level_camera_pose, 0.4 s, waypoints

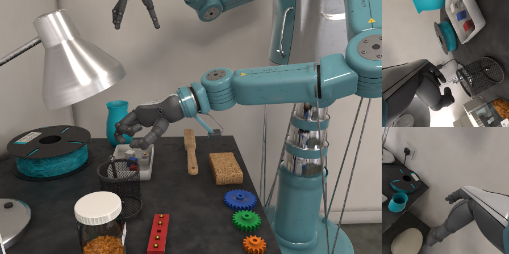R -160 89 1029, 0 100 0, -100 0 -5, 96, tips 15 -12 123, 21 106 124, 4 106 125. L -130 273 579, -56 40 -73, 80 0 -61, 7, tips 18 -31 106, 18 -63 108, 7 -44 74. Camera 413, 0 38 93, 100 0 0
R460522507500600500400500495096t500500500i500500500m500500500 L468568395444540427580500439007t500500500i500500500m500500500

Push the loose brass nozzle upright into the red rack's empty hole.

L489573415460575447579500439007t500501500
